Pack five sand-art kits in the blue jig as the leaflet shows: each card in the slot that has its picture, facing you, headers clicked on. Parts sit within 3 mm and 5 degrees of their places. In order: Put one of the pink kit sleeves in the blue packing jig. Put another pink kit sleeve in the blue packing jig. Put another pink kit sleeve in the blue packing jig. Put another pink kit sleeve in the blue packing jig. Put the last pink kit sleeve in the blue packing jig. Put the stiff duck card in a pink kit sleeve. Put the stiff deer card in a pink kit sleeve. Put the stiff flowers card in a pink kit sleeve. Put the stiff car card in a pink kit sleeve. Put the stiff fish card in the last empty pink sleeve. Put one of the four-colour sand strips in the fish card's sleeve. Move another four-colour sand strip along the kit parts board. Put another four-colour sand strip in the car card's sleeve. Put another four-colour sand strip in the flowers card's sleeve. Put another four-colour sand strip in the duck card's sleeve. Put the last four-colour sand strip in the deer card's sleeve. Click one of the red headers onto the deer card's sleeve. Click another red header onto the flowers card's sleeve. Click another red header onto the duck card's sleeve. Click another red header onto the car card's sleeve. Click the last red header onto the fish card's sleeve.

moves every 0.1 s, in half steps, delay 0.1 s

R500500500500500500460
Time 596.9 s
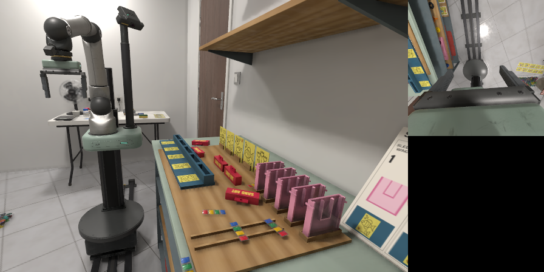C515 R373518448500600500405500469110e357443535

R511502510500500500460
R527502523497500499460
R548504541494498499465
R567506559492498498500
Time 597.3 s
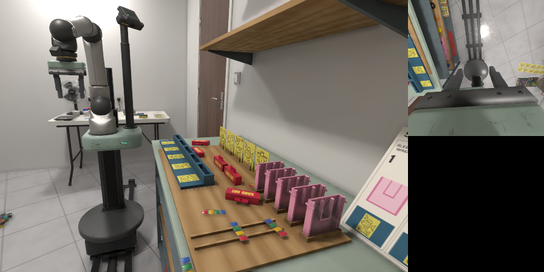C515 R377518451501600498405500469047e356443538

R582506571491498497500
R589506576491498497500
R585508573492498495500
R580508569492498495500
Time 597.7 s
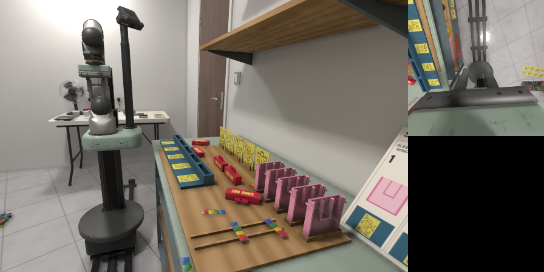C515 R397520469503600491406500467036e353442551

R565506556493500497500
R547504539496500498500
R526502521
R510500508
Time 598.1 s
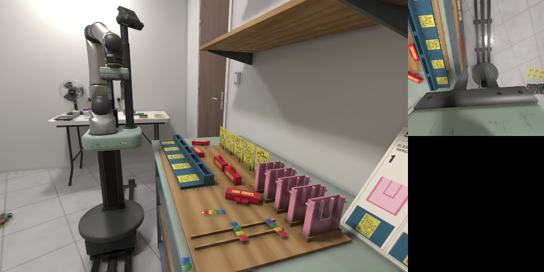C515 R408521478504599487406500467036e351442555

hold
R500500500
hold
B501500502
B504500507
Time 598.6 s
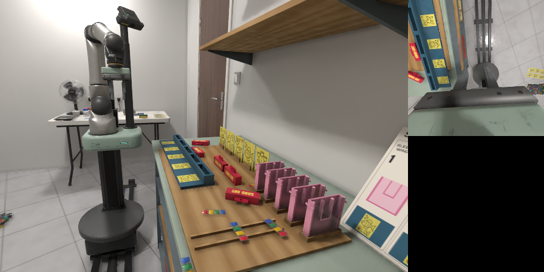C515 R408521478505599487406500467036e351442555

B509500513
B514500520
B518499527
B522499534
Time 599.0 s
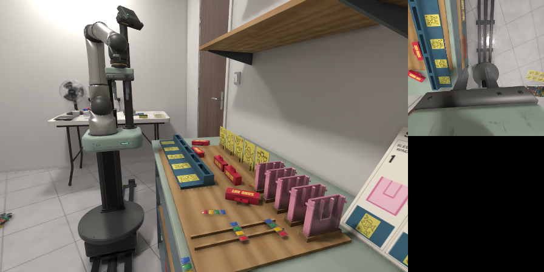C515 R414521477505599487407500462036e353442552

B527499539
B532496545
B536495550
B541494556
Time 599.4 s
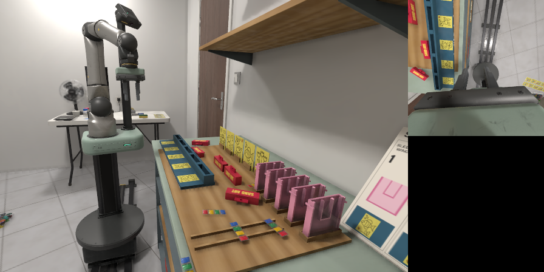C515 R427521473507599488413500450036e357442541

B545490561
B549487565
B553484568
B556479572
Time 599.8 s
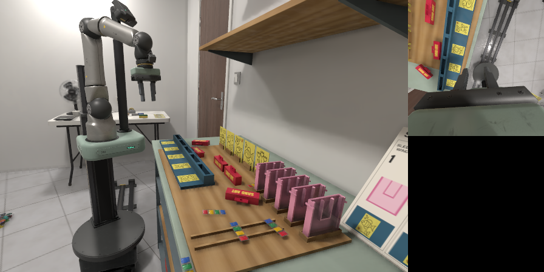C515 R447521469509599490424500435036e364442522

B558475575
B560470578
B560465579
B558461580
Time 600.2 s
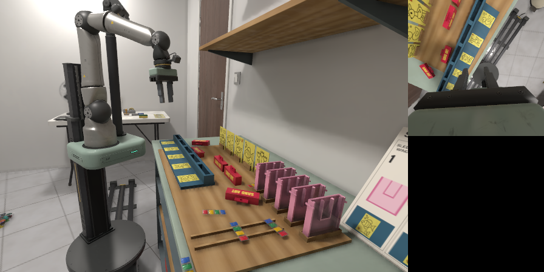C515 R466521463511599492442500419036e374442497

B557457581
B555454582
B550450581
B546448580
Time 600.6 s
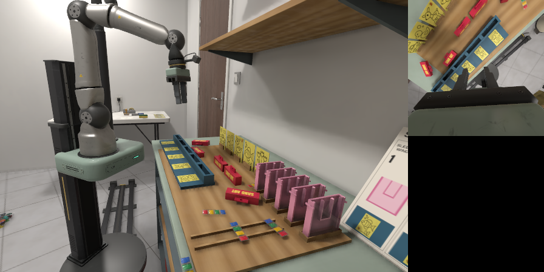C515 R482521458512599495464500407036e385442468

B543447579
B537446577
B532447574
B528448572
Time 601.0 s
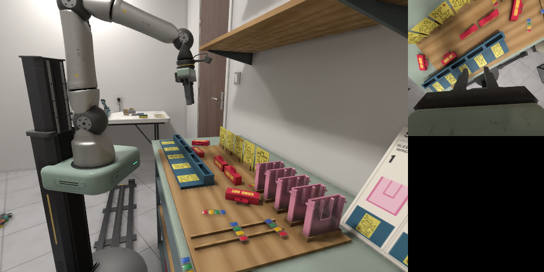C515 R490521454514599499490500400036e397442435

B522450568
B518454563
B514458559
B510461555
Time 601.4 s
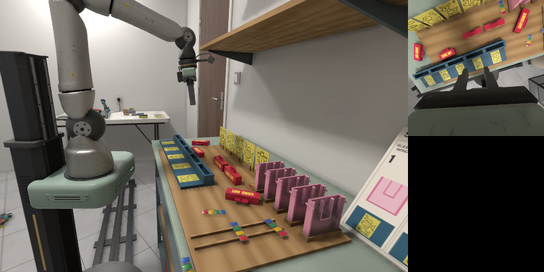C515 R492521452513599501508500400036e402442419

B508466549
B506470543
B504475538
B503479532
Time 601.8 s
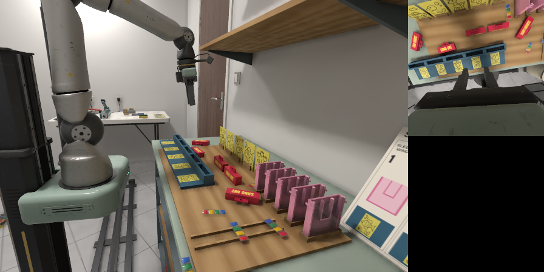C515 R490521451513599503523500403036e407442404

B501483525
B500488518
B501493512
B501497506
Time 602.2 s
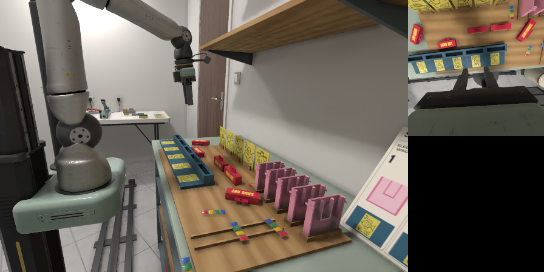C515 R488521451513599504530500405036e409442398

hold
hold
hold
hold
R515508490
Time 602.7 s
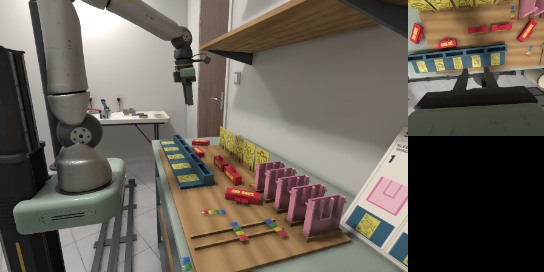C515 R488521451513599504530500405036e410442397

R535516480499500503500
R558526468
R573532458498500504500
R583538451498500504500
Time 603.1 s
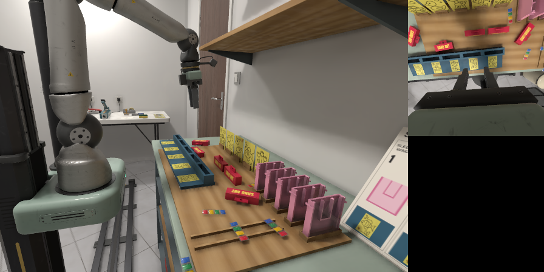C515 R496524447512599504530500405036e414442399

R591540449498500504500
R591542446498500504500
R591542446499500503500
R591540446499500503500
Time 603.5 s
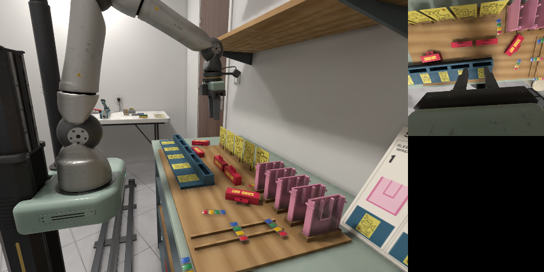C515 R515533436508600502530500405036e431444405

R592540448498500504500
R592542448498500504500
R590542447498500504500
R588542448498500504500
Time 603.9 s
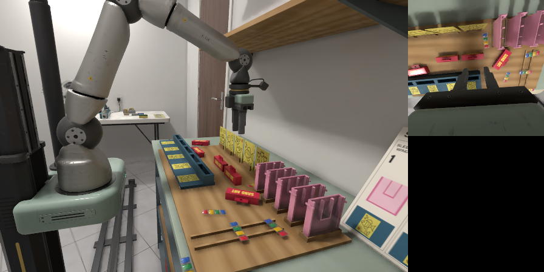C515 R535542424504600501531500405036e450450408

R583542451499500503500
R573544458499500503500
R559546467
R537542481
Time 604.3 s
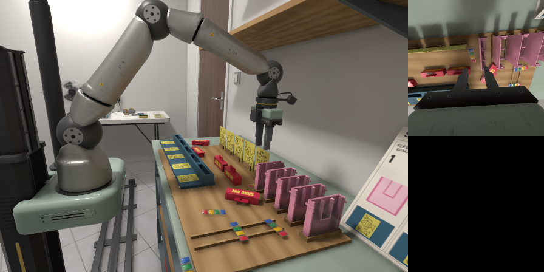C515 R554552413501600500531500405036e469461407

R518534491500500500500
R506518498
R502506499
hold
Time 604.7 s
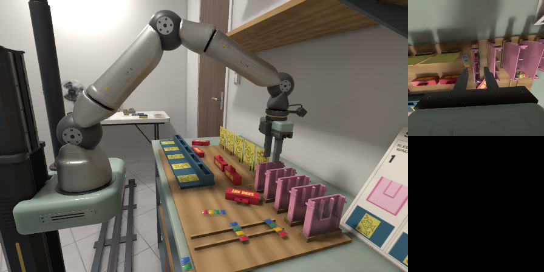C515 R559559410500600500531501405036e476466407

hold
R501518502
R501536502
R501542502
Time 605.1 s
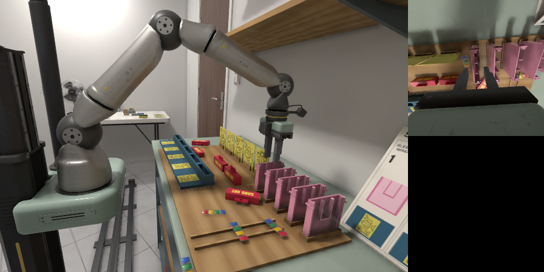C515 R559562410500600500531500405036e477467407

R498534501
R498520501
R500506500499500498472
hold
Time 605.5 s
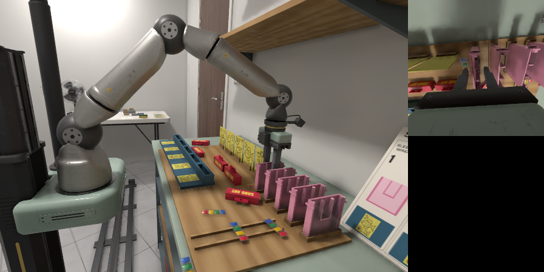C515 R559568410500600500531500405036e478469407

hold
hold
R500496500
R500476500
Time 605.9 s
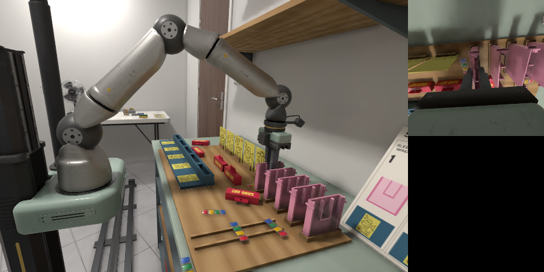C515 R559568410501600500531500405016e478468407

R497454499
R484438494
R470436491
R455452496500502500500
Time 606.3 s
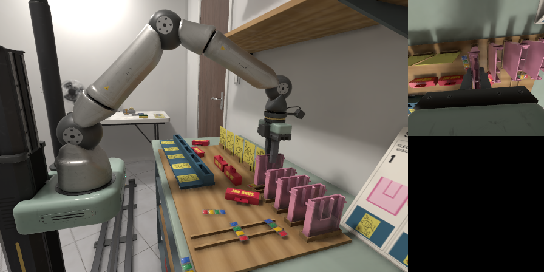C515 R558559410501600500531500405016e474465406

R443474511501508502500
R433486543501518502500
R428492573498528501500
R426494593498534501500
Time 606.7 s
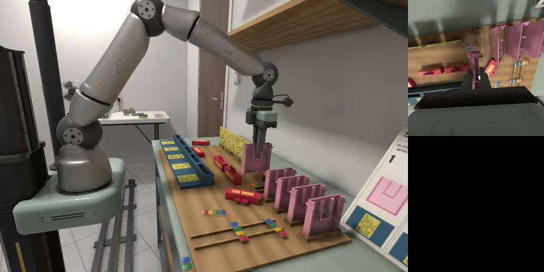C515 R545552413501600501524500403016e462456407

R429496600500536500500
R431498604500536500500
R433498607501536502500
R435498606501536502500
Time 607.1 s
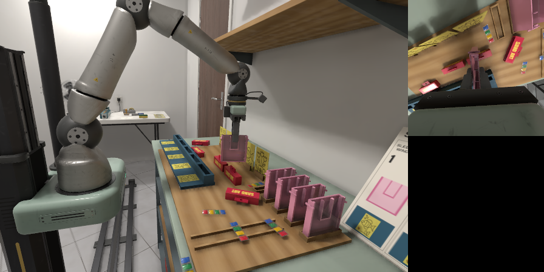C515 R528551438501600499493499400016e449451416

R433498607500536500500
R433500607500536500500
R433500607500538500500
R435500606500538500500
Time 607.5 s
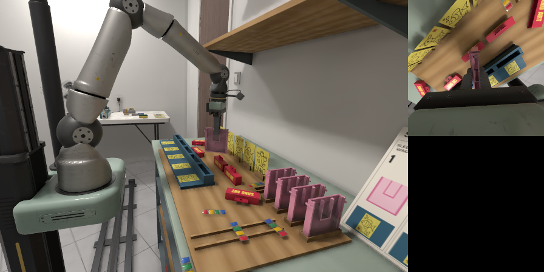C515 R515551459500600499469499405016e444450421

R435498606503536501500
R435498606503536501500
R434498604500538500500
R433500607500538500500
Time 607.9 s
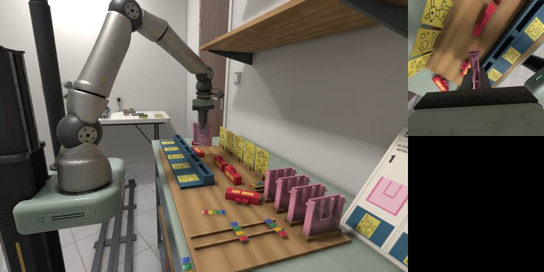C515 R498550486500600500441500419016e439452431

R433500607500536500500
R435500606500536500500
R433500607502536499500
R436500603502536499500
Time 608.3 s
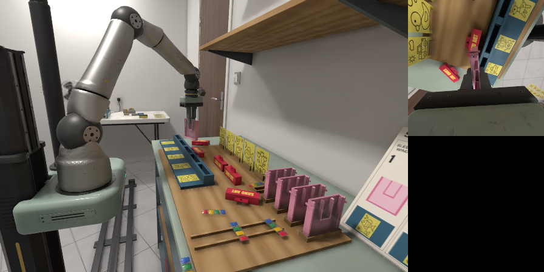C515 R485550507500600499423499437016e437455440

R438502599502536499500
R444508591500532500500
R451514579501526502500
R468522554503518501500
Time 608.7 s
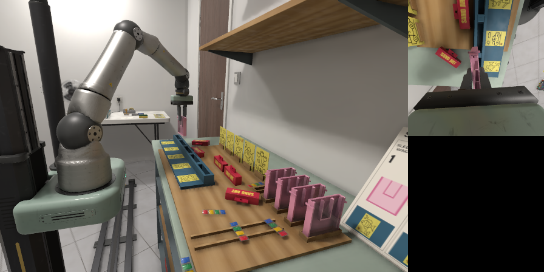C515 R472551529500600499409500459016e433463454

R484526527502510499500
R494516509
hold
hold
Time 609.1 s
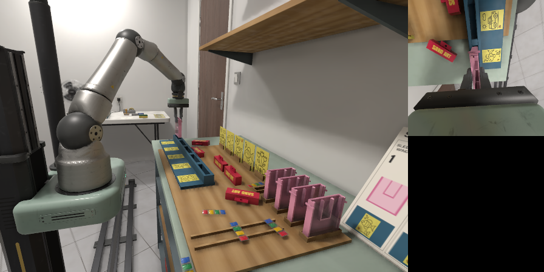C515 R467555537500600500405500468016e431467459

R501502497
R501506497
R501510497
R501516497
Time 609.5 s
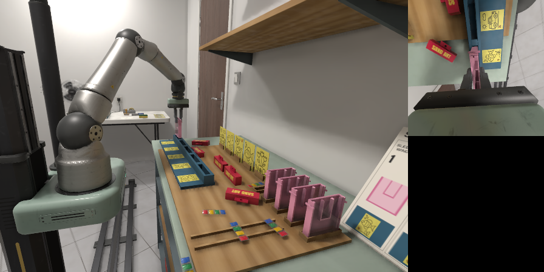C515 R467556536500600500405500468016e431467459

R500524500
R500530500
R500530500
R500524500
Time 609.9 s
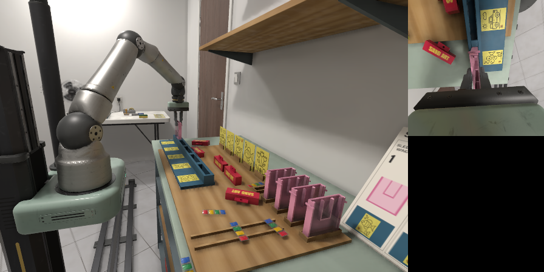C515 R467561536500600500405500468016e432468460

R500514500
hold
hold
R500500500500500500513
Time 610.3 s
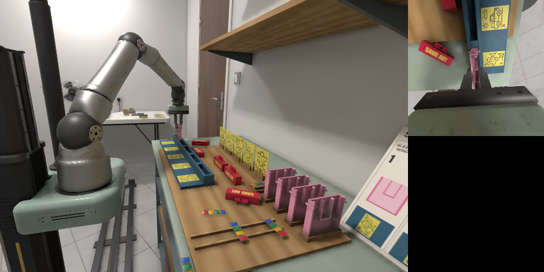C515 R467564536500600500405500468016e432469461

hold
hold
hold
R500496500
R500476500
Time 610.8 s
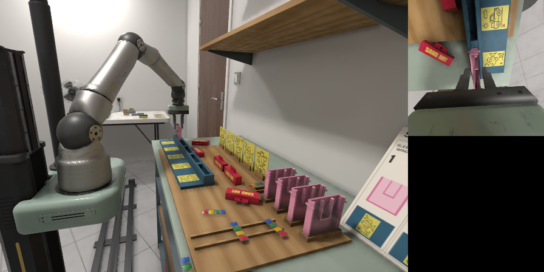C515 R467564536500600500405500468029e432469461

R500454500
R500440500
R502436499500498500507
R509450487500496500500
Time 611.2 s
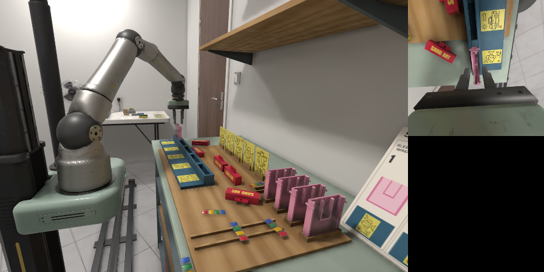C515 R467556536500600500405500468029e431467459

R519468471500492500500
R539482446500482500500
R554486422500474500500
R567492405500470500500
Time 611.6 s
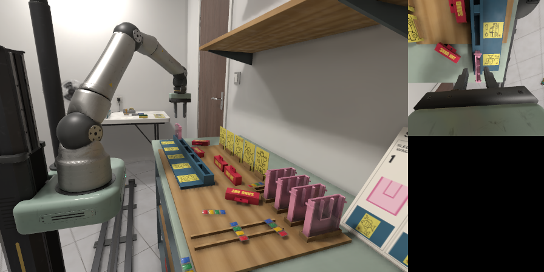C515 R473547527501600500409501458036e433460449

R571496400500468500500
R572498397498468501500
R572500397500468500500
R572500397500466500500
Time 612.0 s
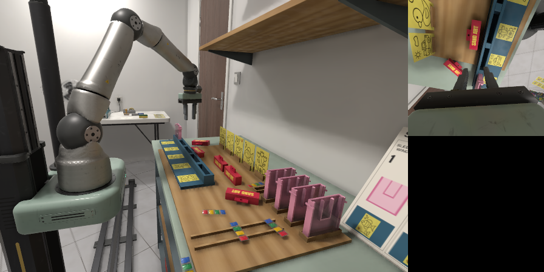C515 R489546505500600500422500437036e438454437

R572500397498466501500
R572500397498466501500
R573500396500466500500
R573500396500468500500
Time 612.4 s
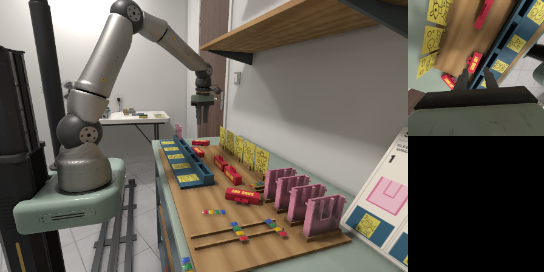C515 R503546484500600501439500421036e441452429

R572500397500468500500
R572498397500466500500
R573500396499466498500
R573502396499466498500
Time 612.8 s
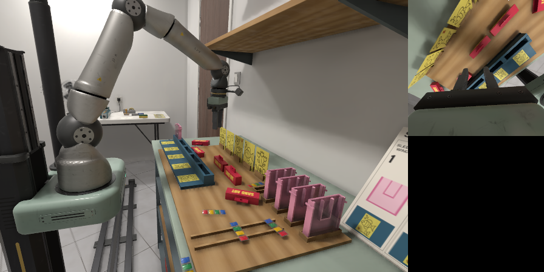C515 R519546461500600501461501408036e446451421

R572502397500466500500
R572502397498468501500
R572504397498468501500
R572508397500466500500
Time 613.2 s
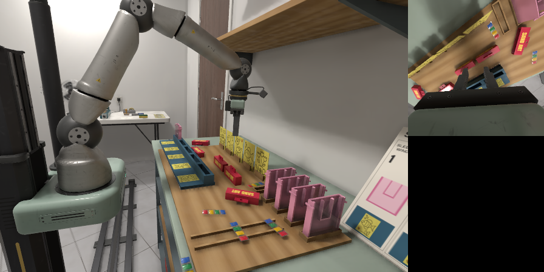C515 R535547438499600501486501401036e455454415

R572512397500466500500
R573514399499466498500
R569518401499468498500
R562528408500472500500
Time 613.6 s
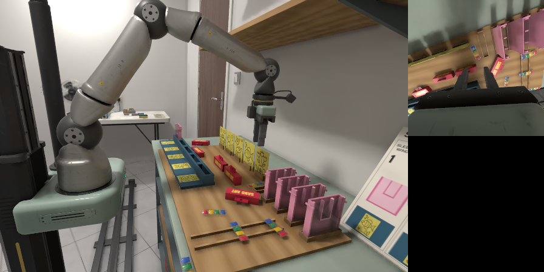C515 R551549415499600500512501401036e467460408

R556534421500474500500
R537538450499482498500
R516536478
R504522495
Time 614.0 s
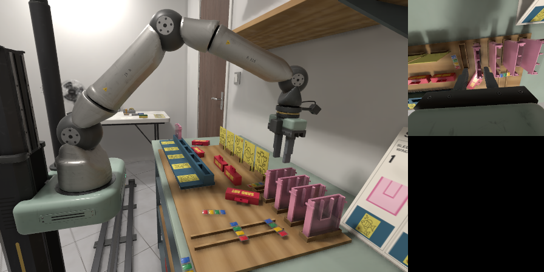C515 R563556398499600500530501405036e478468401

R499508498500500500500
hold
R500500500
R501502502
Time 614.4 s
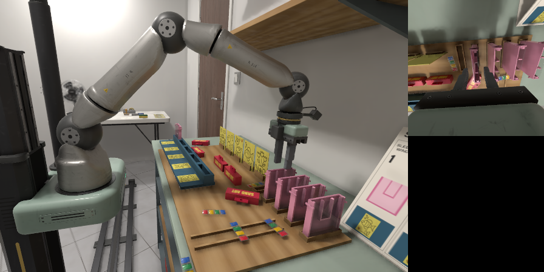C515 R563559397499600500531500405036e479469400

R501518502501500497500
R499534503
R498538501
R500534500
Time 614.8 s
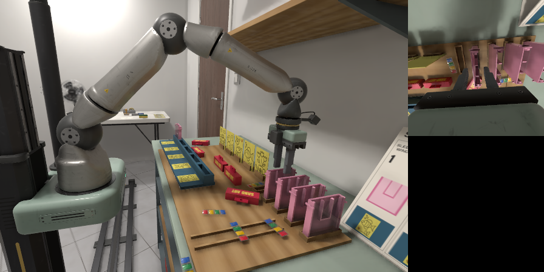C515 R563564397500600500531500405036e480469400

R500520500
R500506500500498500472
hold
R500500500
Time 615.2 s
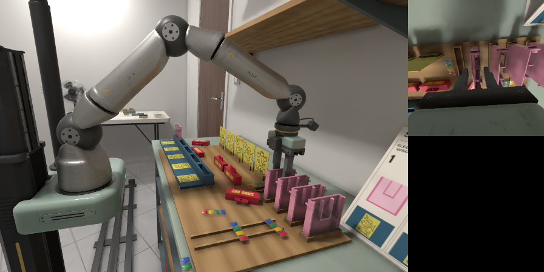C515 R563567397500600500532500405016e481471400

hold
R500498500
R500480500
R496462505500502500500
R480452525500510500500
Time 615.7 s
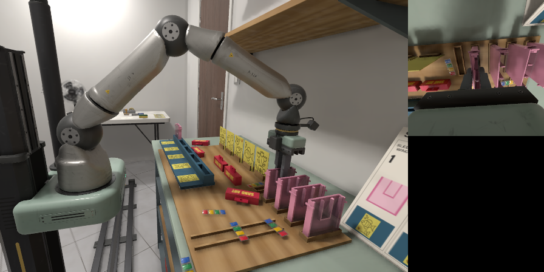C515 R563566397500600500532500405016e481470400

R464452547500520500500
R447454570500528500500
R435462584500534500500
R429472593500536500500
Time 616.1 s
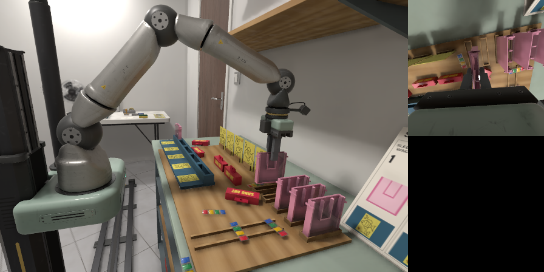C515 R556556407501600501518500402016e472463405

R426478595500538500500
R425484594500538500500
R424490596501538502500
R425494598501538502500
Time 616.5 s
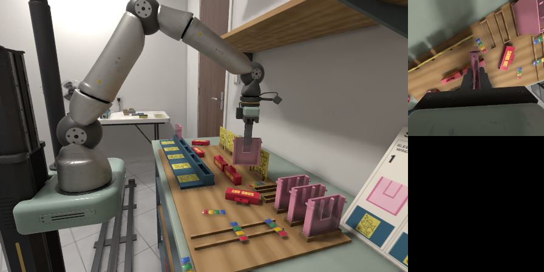C515 R537550431501600500485500401016e455453414

R424496596500540500500
R424498596500540500500
R424500596501538502500
R425500598501538502500
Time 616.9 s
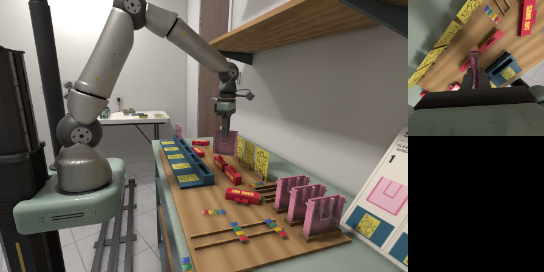C515 R521550452501600500457500410016e445450420

R425500598500540500500
R424500596500540500500
R424500596500538500500
R424500596500538500500
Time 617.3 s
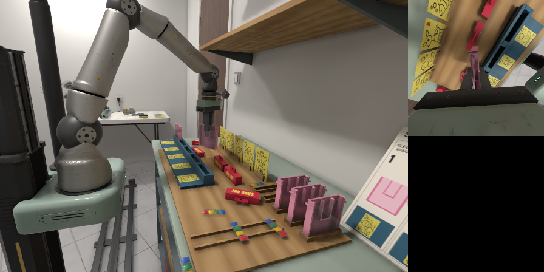C515 R506550472501600499434500424016e440450424

R426500595500540500500
R426502595501540502500
R429504593503536501500
R437508583502532499500
